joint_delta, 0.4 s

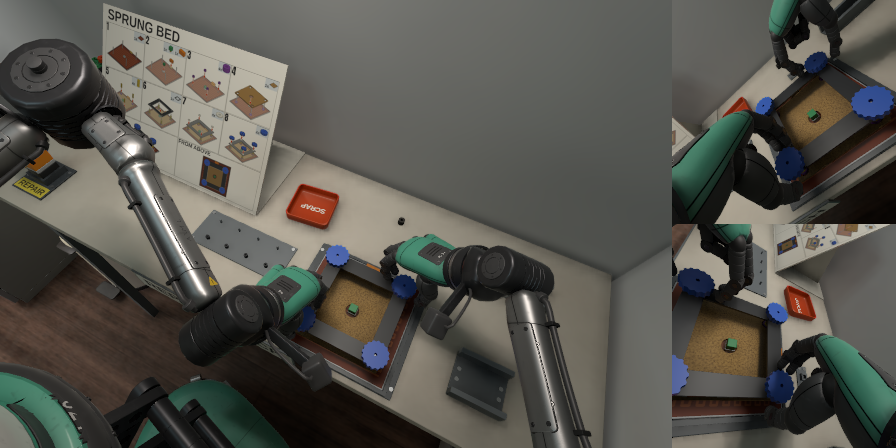R joints 93 52 -88 88 115 -63 -50, 535 -157 57, 0 0 -100, 19 98 0, 50, tips 15 14 124, 24 79 125, 6 79 126, -10 40 66, -22 39 59. L joints 110 12 -102 119 63 -92 118, 383 -63 57, 0 -1 -100, -99 -17 0, 48, tips 15 -15 125, 24 -78 125, 6 -78 125, -10 -40 66, -22 -39 59. Torso joints 252. Base. Camera 257 -211 603, 45 34 -83, 65 -76 4

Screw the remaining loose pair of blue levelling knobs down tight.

R486414530362570332242496t500502500i500498500m500497500r500500500l500500500 L491418513403599380688497t500498500i500501500m500501500r500499500l500500500 T498 B500500500
